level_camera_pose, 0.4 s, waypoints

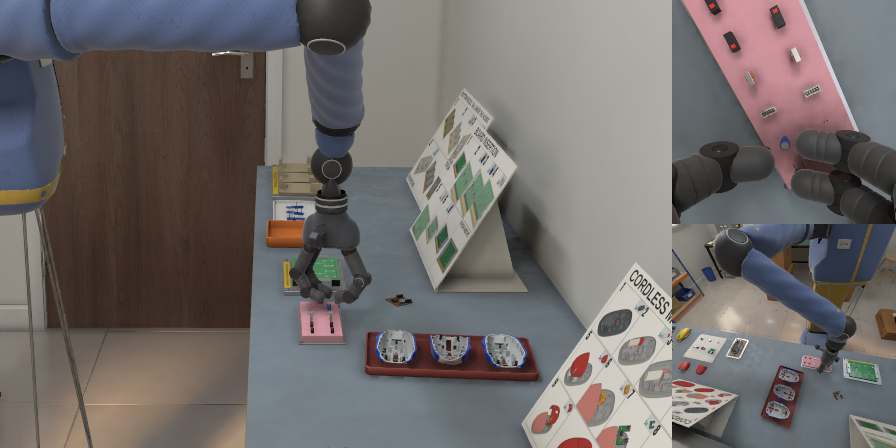R 9 741 1986, 2 100 1, -89 1 45, 12, tips 0 -18 158, 15 17 160, -15 16 160. Base. Camera 1554, 1 29 96, 100 -2 0
R502685747502600501411501545012t500500500i500500500m500500500 B500500500

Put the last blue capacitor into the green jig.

R502688747502600500411502545012t500501500
